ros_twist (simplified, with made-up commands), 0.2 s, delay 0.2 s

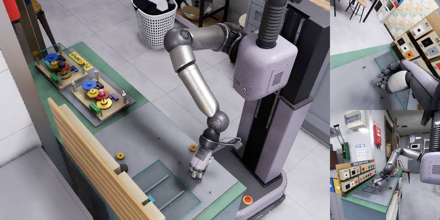R 424 176 54, 0 0 -100, 93 37 0, 6, tips 13 29 104, 20 48 105, 6 48 105, -8 34 52. Base. Camera 845 648 1054, -35 -58 -74, -85 52 0

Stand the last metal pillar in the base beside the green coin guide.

twist: {linear: {x: 0.050, y: -0.130, z: 0.138}, angular: {x: 0.00, y: 0.00, z: 0.00}}
gripper: {position: 0.000}
thumb: {thumb_x: -0.004, thumb_y: 0.005, thumb_z: -0.006}
index: {index_x: 0.000, index_y: 0.000, index_z: 0.000}
middle: {middle_x: -0.002, middle_y: -0.006, middle_z: -0.004}
ring: {ring_x: 0.000, ring_y: 0.000, ring_z: -0.006}
cmd_vel: {linear: {x: 0.000, y: 0.000}, angular: {z: 0.00}}
